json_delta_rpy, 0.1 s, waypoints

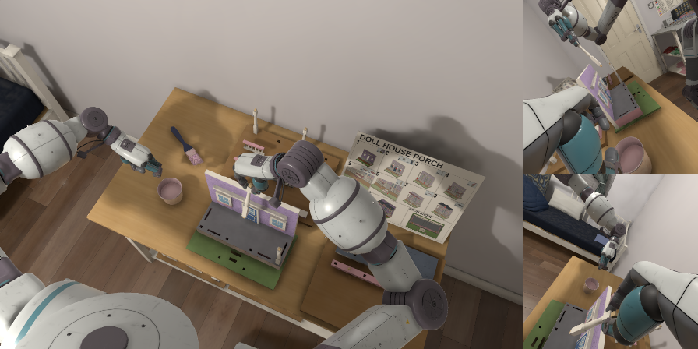R 532 -18 394, -3 5 -100, 27 96 4, 0, tips 22 44 153, 24 72 155, 9 56 78. L 564 361 174, -1 -26 -97, 5 96 -26, 19, tips 24 -30 133, 26 -86 135, 9 -54 93. Base. Camera 79 -208 1441, 42 15 -89, 32 -95 0

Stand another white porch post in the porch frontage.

{"right": {"position": {"x": -47.3, "y": -16.2, "z": -90.0}, "rotation": {"roll": -1.1, "pitch": -2.0, "yaw": 1.9}, "grip": 0.01, "thumb": {"thumb_x": 3.3, "thumb_y": 18.8, "thumb_z": -6.1}, "index": {"index_x": 2.8, "index_y": -17.2, "index_z": -6.1}, "middle": {"middle_x": 0.0, "middle_y": -0.7, "middle_z": 0.6}}, "left": {"position": {"x": 0.6, "y": -0.4, "z": 0.5}, "rotation": {"roll": 0.2, "pitch": 0.3, "yaw": 0.0}, "thumb": {"thumb_x": -0.3, "thumb_y": 0.1, "thumb_z": -0.2}, "index": {"index_x": -0.4, "index_y": -0.3, "index_z": -0.3}, "middle": {"middle_x": 0.0, "middle_y": 0.0, "middle_z": 0.1}}, "base": {"forward": 0.1, "left": -0.1, "turn_left": -0.1}}
